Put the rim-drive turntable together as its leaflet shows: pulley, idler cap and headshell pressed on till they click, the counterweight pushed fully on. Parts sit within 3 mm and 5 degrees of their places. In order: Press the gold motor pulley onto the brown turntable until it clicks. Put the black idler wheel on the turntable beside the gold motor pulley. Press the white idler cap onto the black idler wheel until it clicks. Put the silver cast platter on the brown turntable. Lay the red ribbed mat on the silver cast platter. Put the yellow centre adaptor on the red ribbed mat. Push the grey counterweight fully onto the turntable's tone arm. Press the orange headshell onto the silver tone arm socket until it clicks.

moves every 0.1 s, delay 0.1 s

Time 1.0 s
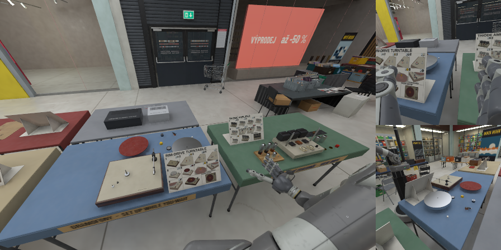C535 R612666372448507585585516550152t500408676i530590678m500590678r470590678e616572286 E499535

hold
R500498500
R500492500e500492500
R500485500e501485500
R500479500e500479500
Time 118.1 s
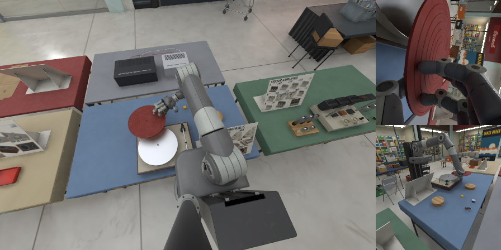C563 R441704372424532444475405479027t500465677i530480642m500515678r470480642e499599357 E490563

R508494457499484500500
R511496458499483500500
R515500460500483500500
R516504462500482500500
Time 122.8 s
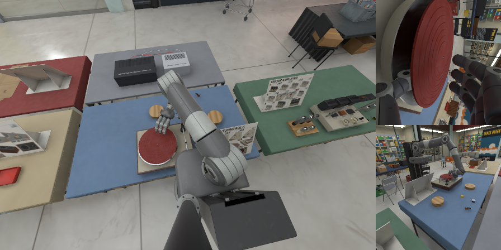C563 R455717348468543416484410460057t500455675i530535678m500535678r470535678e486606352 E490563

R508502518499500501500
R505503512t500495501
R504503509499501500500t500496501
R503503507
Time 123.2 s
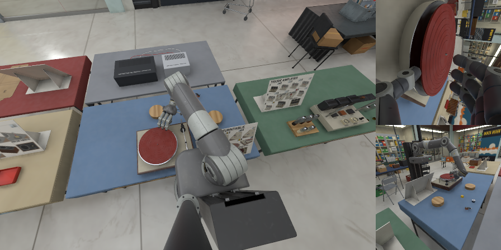C563 R458718355467542415485409461058t500454676i530536678m500535678r470536678e490611355 E490563

R503502508499500500500t500497501
R506498515t500497501
R509492522t500501500
R509481522t500507499
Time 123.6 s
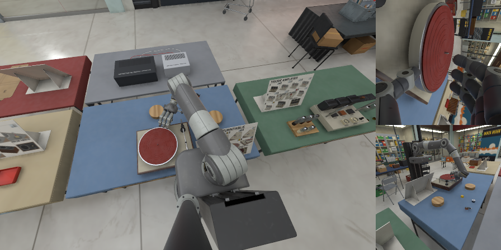C563 R460717361467541415485409462060t500452677i530536678m500535678r470536678e495614357 E490563

R506474516t500509499
R503482508t500509499
R501494502t500506500
Rt500503500
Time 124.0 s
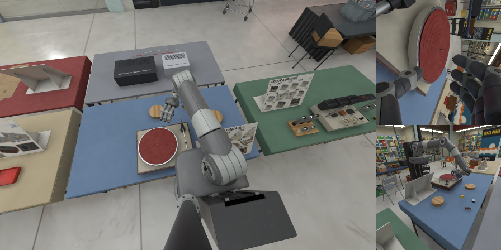C563 R462709367467541415485409462052t500460676i530536678m500535678r470536678e498610358 E490563

hold
Ri500501501
Rt500492503i500513503m500508502r500514503
Rt500476506i500541502m500526505r500541502
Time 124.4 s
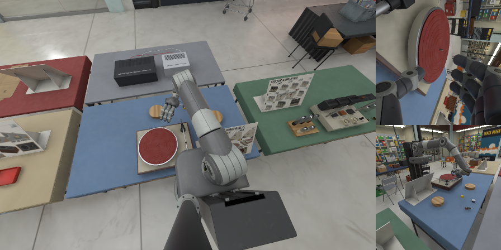C563 R462709367467541415485409462051t500462676i530537678m500536678r470536678e498610358 E490563

Rt500457503i500563494m500538503r500564494
Rt500454498i500568481m500545498r500568481
Rt500469496i500541483m500532495r500541483
Ri500518489r500518489
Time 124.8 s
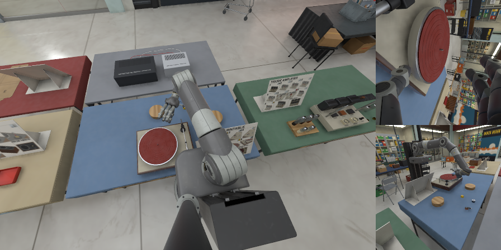C563 R462709367467541415485409462138t500419680i530607670m500580681r470607670e498610358 E490563

Rt500490496i500512491r500513490
Rt500494497i500511491
R501500501t500500498m500496500
R503501505502497501500t500511499m500488500
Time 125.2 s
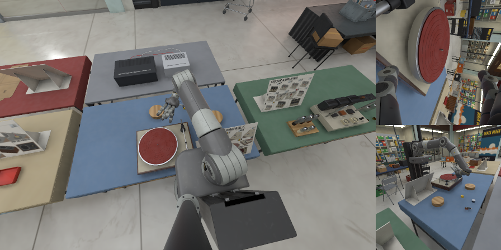C563 R462709367467541415485409462152t500408676i530623659m500590678r470624658e498610358 E490563

R505501510505493501500t500512500i500501499m500488500
R507501515508489501500t500511500m500489500
R509502517510486502500t500508500m500489500
R509503517511485502500t500507500m500489500
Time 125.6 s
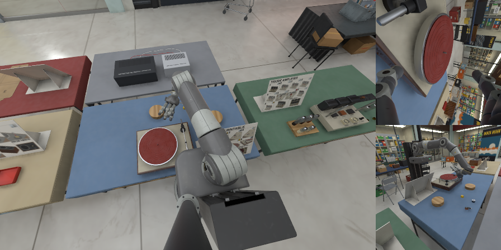C563 R465710372477548415492412452131t500422676i530625657m500575678r470624658e496612358 E490563

R509503517511485502500t500506500m500489500
R508503516512485502500t500506499m500489499
R508503514512485501500t500507499m500489499
R508503513511485501500t500508500m500488500
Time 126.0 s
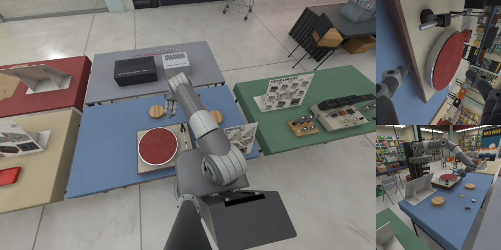C563 R469712379494562421508422438109t500429676i530625657m500561678r470624658e491612355 E490563

R508503513511485501500t500509500m500487501
R507504513512485502500t500509500m500494500
R507504512512484502500t500509500m500495500
R507504510511484501500t500509500m500496500e476489482
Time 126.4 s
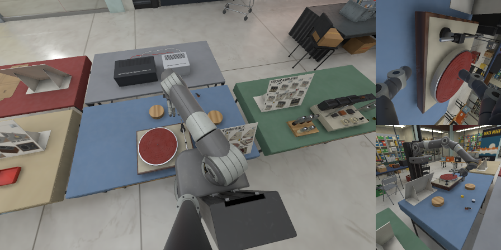C563 R473714385509574433526433430088t500438676i530625657m500549678r470623658e483608350 E490563

R507504510511485501500t500509500
R506504510512485501500t500509500
R506504509512485502500t500501500m500495500
R507505508512485502500t500507499i500495504m500484497r500499501
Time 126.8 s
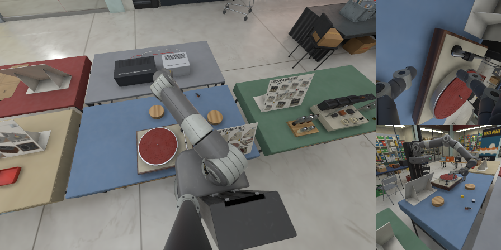C563 R476716390520584450544446428075t500448676i530625657m500546678r470623658e474603343 E490563

R507505509512485501500t500501500i500500501m500499500r500501499
R506505508512485501500t500504500i500501499m500505500
R506506508512485502500m500509501
R507507508512485502500r500502498
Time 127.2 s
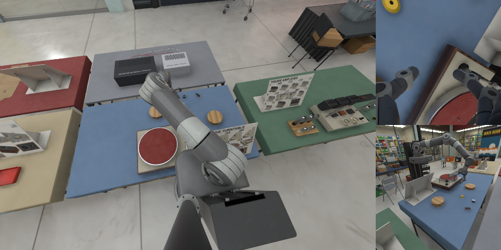C563 R480719395527592470562460432069t500451676i530624657m500543678r470623659e466598334 E490563

R508507508511485501500
R507507508511486501500
R507508509512486502500r500503497
R507509509512485502500
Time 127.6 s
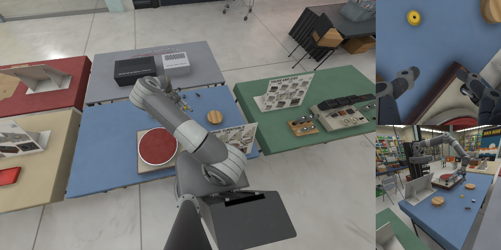C563 R483722399528596492577472443070t500452676i530625657m500545678r470622659e460594326 E490563

R509510510512485502500
R509510510512485502500
R509511510512485502500
R508512511511485502500
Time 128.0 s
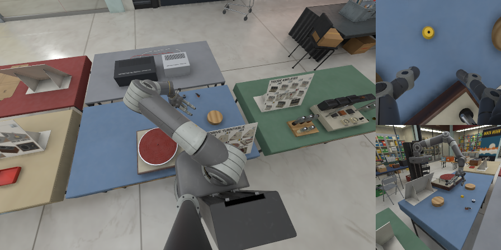C563 R486726405524596515590484459070t500452676i530625657m500545678r470622659e459591324 E490563

R509513512511486502500
R510513512511487502500
R510512511510488502500
R509512511509489502500
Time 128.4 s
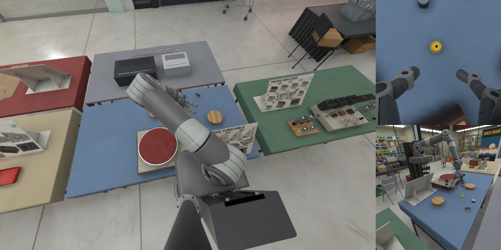C563 R490732411517592534597491478070t500452676i530625657m500545678r470622659e469586333 E490563

R509512511508490502500
R507510511508490502500e555494538
R504508510507492503500e545499529
R502505507504495503500e531502519
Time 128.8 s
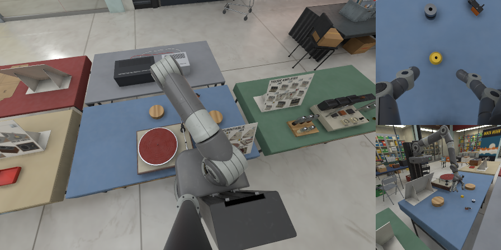C563 R493736416509588547600494493070t500452676i530625657m500545678r470622659e489584347 E490563

R500503503502498502500
hold
R500500499
hold
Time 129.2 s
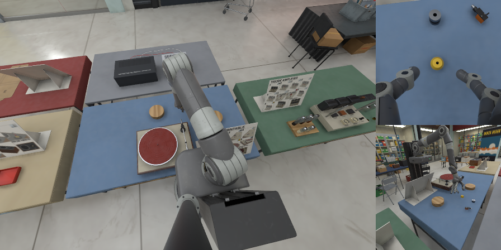C563 R494737417506586550600496496070t500452676i530625657m500545678r470622659e493584350 E490563

R501505502t500505500m500495500r500503497
R501517508
R500526512t500505500m500495500
R501527513t500505500m500495500r500503497
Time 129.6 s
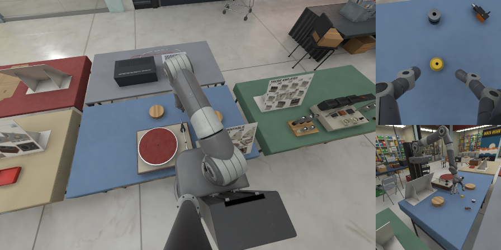C563 R494742420506587550600496495063t500455676i530625657m500542678r470622660e493591352 E490563

R501522511t500505500m500495500
R501516507t500505500m500495500
R500511505t500505500m500495500
Rt500506500m500495500
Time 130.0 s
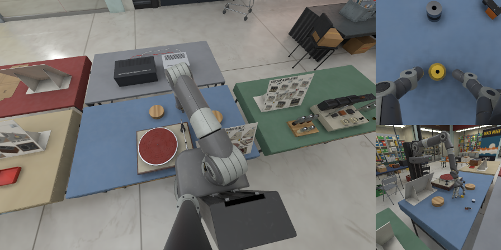C563 R494751424506587550600496495053t500460676i530625657m500536678r470621660e493599355 E490563

Rt500505500m500495500
R501502500500500500500t500505500m500495500
Rt500506500m500495500
Rm500495500
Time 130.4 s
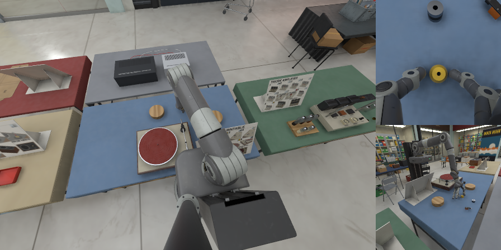C563 R494751425505586550600497496043t500464676i530625657m500530678r470621660e495599355 E490563

Rt500506500m500495500
Rt500506500m500495500
Rt500506500m500495500
Rt500506500m500495500
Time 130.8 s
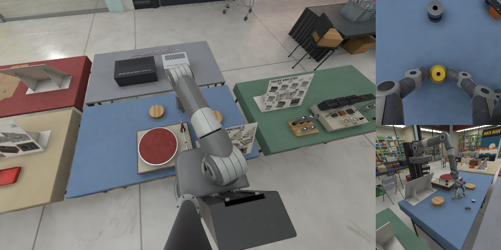C563 R494751425505586550600497496032t500469676i530625657m500525678r470621660e495599355 E490563

Rt500506500m500495500
Rt500503499i500500501m500497499
Rt500505498i500496504m500492497r500501499
Rt500505498i500494505r500499501
R501498497t500507498i500493506m500492498r500498502
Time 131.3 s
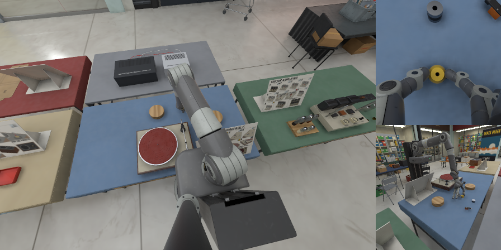C563 R494751424505586550600497496027t500471676i530620661m500522678r470619662e495599355 E490563

R501488492i500493505r500498501
R500478489t500507498i500492506m500492498r500498502
R499474487i500492506r500496503
R499478489t500507498i500492505m500490497r500492506
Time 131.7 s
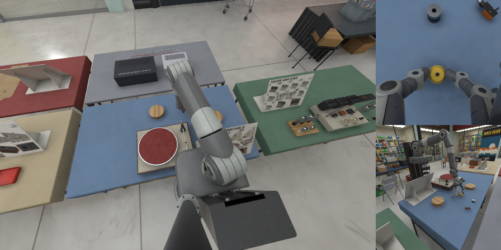C563 R494743420505586550600497496026t500473676i530613666m500522678r470617664e494591353 E490563

R500489494t500508498i500492505m500488496
Rt500507498i500492505m500490496r500492505
Rt500504499i500492505m500493498
R500499500i500494503
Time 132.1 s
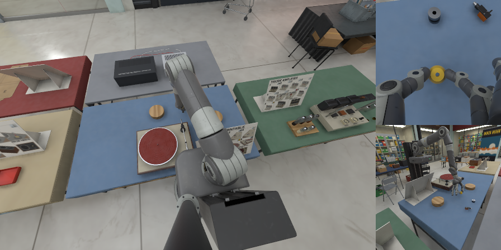C563 R494741419505586550600497496025t500473676i530603673m500521678r470607670e494588352 E490563

R498496497i500498501r500497502
R495490488500499500500r500497502
R491483478500497500500e505479494
R486476469499496500500i500502499r500499500e507471491
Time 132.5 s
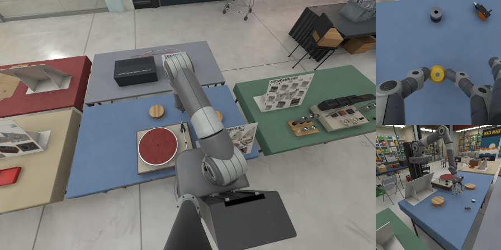C563 R492736413504586550600497498026t500473676i530601674m500522678r470604672e495582350 E490563

R484472463499495500500t500505499e502467485
R483471461499495501500t500506499i500499500m500491497r500499500e496467480
R482472460499495501500t500507498i500497501m500489496r500495502e494468477
R482473460499495500500t500508498i500496502m500488496r500494503e494470476
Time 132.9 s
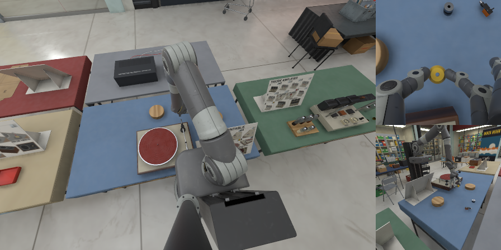C563 R484724397499587549600498506025t500473676i530600674m500521678r470602673e494567342 E490563

R483474459499494500500t500509497i500496502m500486495r500494503e495471475
R482474459499494500500t500510497i500496502m500485495r500496502
R481476458499494500500r500497501
R481478457499493500500r500498501
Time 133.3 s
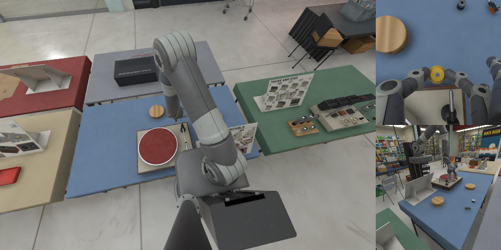C563 R476712378495587548599498515025t500473676i530596676m500521678r470596676e492555330 E490563

R481480457499493500500
R480482457499495500500
R479486455500496501500
R479491454
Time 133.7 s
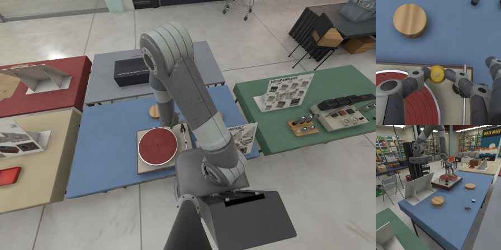C563 R467704359490588547597499523025t500473676i530596676m500521678r470595676e489546317 E490563

R479496453
R478501453
R479507453
R480513454
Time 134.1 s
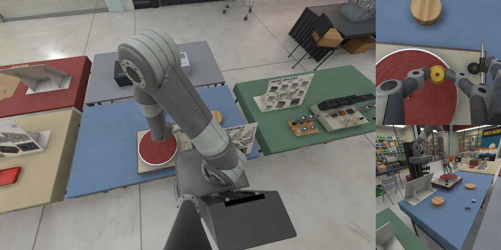C563 R458704338490587547597499524025t500473676i530595676m500521678r470595676e480546306 E490563

R481516458
R483518463e472517482
R486518469
R489515476
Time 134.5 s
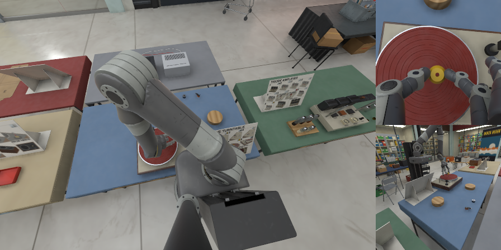C563 R451712321490587547597499524025t500473676i530595676m500521678r470595676e468554299 E490563

R492512483t500507498i500499501m500489496r500499500
R494509488499499500500t500504499m500494498r500500499
R497506492i500503499r500504498
R499503496i500505497r500506498
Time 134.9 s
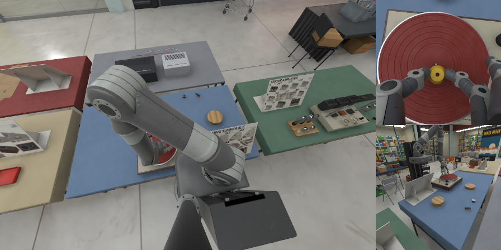C563 R448716315490588547597498524025t500473676i530596676m500521678r470595676e463558296 E490563

R499501498i500505497m500493498r500506498
hold
R500500500i500503498r500502499
hold
hold
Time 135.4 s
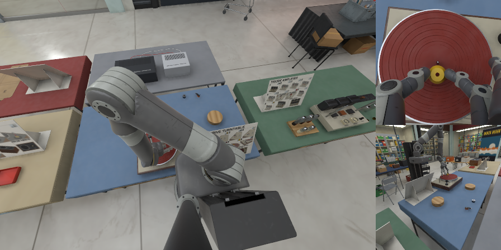C563 R448717314490588547597499524026t500473676i530601673m500522678r470601673e463558296 E490563

R500501506501501501500
R498502511
R497502513501500501500
R498502512
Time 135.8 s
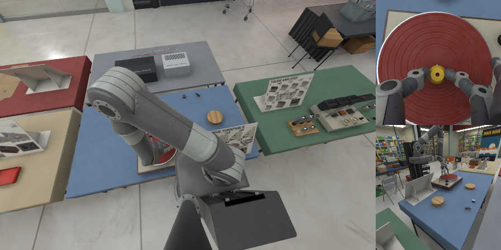C563 R447717318489587548597499523026t500473676i530602672m500522678r470602673e463559298 E490563

R499501509500500501500
R499501505
R499501502
R500503501
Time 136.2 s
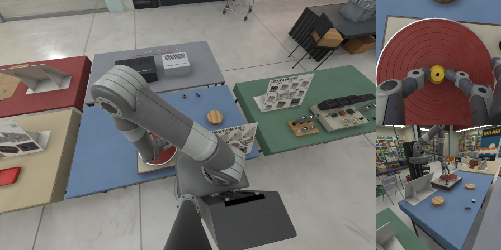C563 R446718321488587548597500523026t500473676i530602672m500522678r470602673e463560300 E490563

R500504500
R500504500
R500504500
R500504500
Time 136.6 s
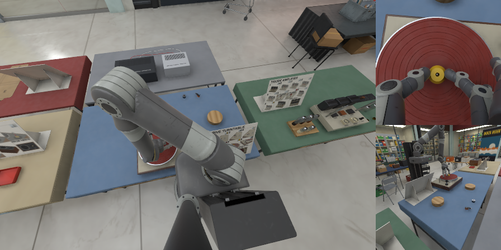C563 R446720321488587548597500523026t500473676i530602672m500521678r470602673e462562300 E490563

hold
hold
hold
R501504500
